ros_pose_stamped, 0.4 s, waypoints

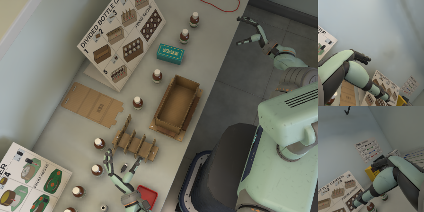R 251 -465 245, 96 27 -9, 28 -93 21, 81, tips 13 -10 103, 18 89 104, 3 90 105. L 449 157 313, 14 -99 10, -97 -15 -17, 81, tips 13 10 103, 18 -89 104, 3 -89 105. Base. Camera 270 311 1326, 13 -32 -94, -93 -38 0
right_pose: {position: {x: 0.2510, y: -0.4647, z: 0.2451}, orientation: {x: -0.716, y: -0.180, z: -0.674, w: 0.019}}
right_gripper: {position: 0.0806}
right_thumb: {thumb_x: 0.0126, thumb_y: -0.0103, thumb_z: 0.1033}
right_index: {index_x: 0.0178, index_y: 0.0890, index_z: 0.1043}
right_middle: {middle_x: 0.0034, middle_y: 0.0896, middle_z: 0.1053}
left_pose: {position: {x: 0.4491, y: 0.1571, z: 0.3127}, orientation: {x: 0.466, y: -0.483, z: 0.600, w: 0.435}}
left_gripper: {position: 0.0806}
left_thumb: {thumb_x: 0.0127, thumb_y: 0.0103, thumb_z: 0.1033}
left_index: {index_x: 0.0178, index_y: -0.0890, index_z: 0.1043}
left_middle: {middle_x: 0.0034, middle_y: -0.0895, middle_z: 0.1053}
base: {forward: 0.0000, left: 0.0000, turn_left: 0.000}

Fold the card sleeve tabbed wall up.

right_pose: {position: {x: 0.2529, y: -0.4639, z: 0.2451}, orientation: {x: -0.716, y: -0.181, z: -0.674, w: 0.019}}
left_pose: {position: {x: 0.4510, y: 0.1579, z: 0.3127}, orientation: {x: 0.466, y: -0.482, z: 0.601, w: 0.436}}
base: {forward: 0.0339, left: -0.0835, turn_left: -0.030}
